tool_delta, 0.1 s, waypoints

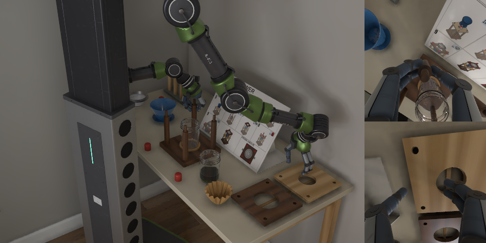R 464 1117 1497, 0 100 0, 56 0 -83, 74, tips 0 -46 146, 12 45 147, -12 45 147. L 52 1013 1792, 12 95 30, 90 3 -44, 14, tips 0 17 144, 12 -13 146, -12 -15 146. Base. Camera 1170, 0 52 86, 100 0 0

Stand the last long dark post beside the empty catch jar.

R500500499t500500500i500500500m500500500 L498500506500500500486t500486495i500512495m500513495 B500500500
